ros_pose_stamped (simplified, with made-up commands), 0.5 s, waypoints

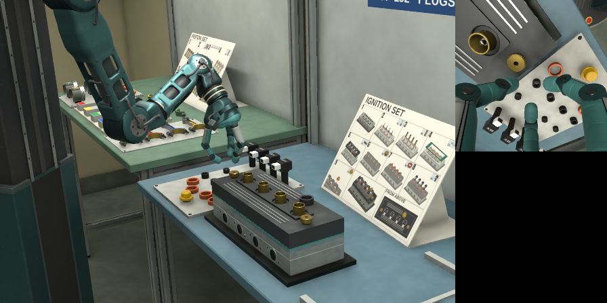R 271 323 153, 5 5 -100, -93 37 -3, 36, tips 0 -27 152, 23 13 152, -23 13 152. Base. Camera 910 -1139 715, -38 87 -33, 92 38 -6
pose: {position: {x: 0.2710, y: 0.3230, z: 0.1534}, orientation: {x: -0.559, y: 0.828, z: 0.006, w: 0.033}}
gripper: {position: 0.0362}
thumb: {thumb_x: 0.0000, thumb_y: -0.0266, thumb_z: 0.1518}
index: {index_x: 0.0228, index_y: 0.0132, index_z: 0.1518}
middle: {middle_x: -0.0228, middle_y: 0.0131, middle_z: 0.1523}
base: {forward: 0.0000, left: 0.0000, turn_left: 0.000}

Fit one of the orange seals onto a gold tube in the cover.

pose: {position: {x: 0.1304, y: 0.4350, z: 0.0910}, orientation: {x: -0.777, y: 0.629, z: 0.001, w: 0.008}}
gripper: {position: 0.0515}
thumb: {thumb_x: 0.0000, thumb_y: -0.0340, thumb_z: 0.1525}
index: {index_x: 0.0293, index_y: 0.0167, index_z: 0.1525}
middle: {middle_x: -0.0298, middle_y: 0.0174, middle_z: 0.1520}
base: {forward: 0.0002, left: 0.0000, turn_left: 0.000}
